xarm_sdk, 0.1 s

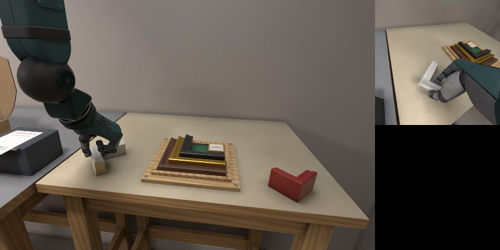R 468 48 39, 12 49 -86, 74 -63 -25, 10, tips 15 28 125, 15 62 125, 7 43 73. Camera 98 -302 296, 89 28 -36, 31 -95 2
arm.set_servo_cartesian([467.7, 47.7, 39.4, -163.9, -26.1, 42.6])
arm.set_gripper_position(89)
arm.move_thumb(15.2, 27.9, 124.6)
arm.move_index(15.3, 62.5, 125.4)
arm.move_middle(6.6, 43.4, 73.0)

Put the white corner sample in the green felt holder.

arm.set_servo_cartesian([466.9, 46.9, 39.4, -164.7, -23.7, 46.0])
arm.set_gripper_position(0)
arm.move_thumb(15.7, 34.4, 123.6)
arm.move_index(16.2, 56.6, 124.5)
arm.move_middle(6.6, 43.3, 70.0)
